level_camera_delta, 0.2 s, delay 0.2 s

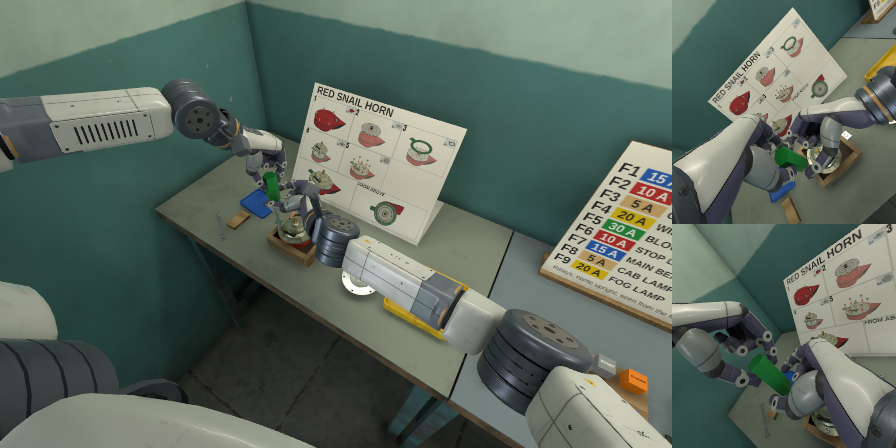R -134 480 518, -88 31 36, 38 0 93, 23, tips 15 21 125, 15 73 125, 7 44 74, -10 40 66, -22 39 59. L -140 439 520, -1 100 0, -72 0 -69, 11, tips 15 -28 124, 16 -64 125, 7 -45 63, -10 -42 56, -22 -42 51. Base. Head 24 48. Camera 645, 0 74 67, 100 0 0

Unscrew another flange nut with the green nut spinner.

R500500500500500500499t500500500i500501500m500500500r500500499l500500500 L499500500500421500489t503486497i502513496m500500500r499499500l500500500 B500500500 E499500
